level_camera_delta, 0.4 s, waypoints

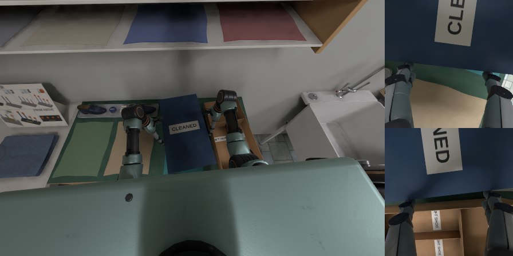R 92 694 384, -29 96 -6, -14 2 99, 126, tips 0 -75 146, 12 74 147, -12 74 147. L -190 695 322, 29 96 6, 28 -3 -96, 126, tips 0 75 145, 12 -74 147, -12 -74 147. Base. Head -6 63. Camera 835, 0 89 45, 100 0 0

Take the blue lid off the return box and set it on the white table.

R498499499500500500500t500499499i500500501m500500500 L501499500500499500500t500500500i500501500 B506513528
